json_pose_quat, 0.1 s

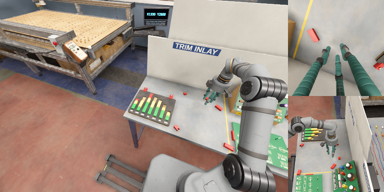R 620 -66 51, 0 1 -100, -96 29 0, 40. Base. Camera 12 196 672, 60 23 -77, 35 -94 0
{"arm": {"position": [0.620, -0.066, 0.051], "rotation": [0.001, -0.596, 0.803, 0.003], "gripper": 0.040}, "base": [0.000, 0.000, 0.000]}

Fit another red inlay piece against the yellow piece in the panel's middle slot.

{"arm": {"position": [0.627, -0.115, 0.051], "rotation": [0.000, -0.633, 0.774, 0.001]}}
